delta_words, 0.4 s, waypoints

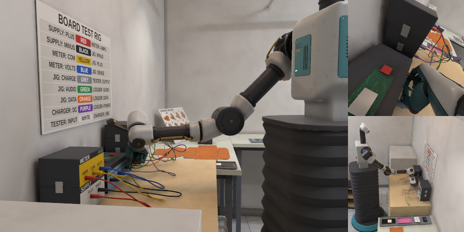R -177 296 1109, -25 97 -2, 12 6 99, 0, tips 17 37 106, 19 55 109, 7 45 62, -10 43 56, -22 42 51. Base. Camera 1198, 0 8 100, 100 1 0

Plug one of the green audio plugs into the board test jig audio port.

R left 1 near 2 tipnear 1 open 5t499494501i499504499m500500500r500500500l500500500 B500500500
